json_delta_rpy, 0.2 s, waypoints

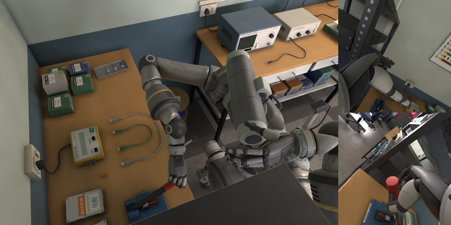R 539 83 169, 22 18 -96, 13 97 21, 17, tips 14 18 90, 14 60 91, 5 36 64, -8 34 56, -18 33 50. L 436 167 546, 54 -79 -30, -83 -55 -8, 81, tips 13 10 103, 18 -89 104, 3 -89 105, -11 -90 102, -24 -88 86. Camera 690 371 1004, -22 -57 -79, -93 36 1

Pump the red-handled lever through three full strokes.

{"right": {"position": {"x": 35.3, "y": -0.3, "z": 42.7}, "rotation": {"roll": -1.3, "pitch": 5.3, "yaw": -2.1}, "thumb": {"thumb_x": 0.1, "thumb_y": 0.0, "thumb_z": 0.0}, "middle": {"middle_x": 0.8, "middle_y": 0.0, "middle_z": -0.1}, "ring": {"ring_x": 0.0, "ring_y": 0.0, "ring_z": 0.3}, "little": {"little_x": 0.4, "little_y": 0.0, "little_z": 0.5}}, "left": {"position": {"x": 0.5, "y": 0.0, "z": -0.3}}}
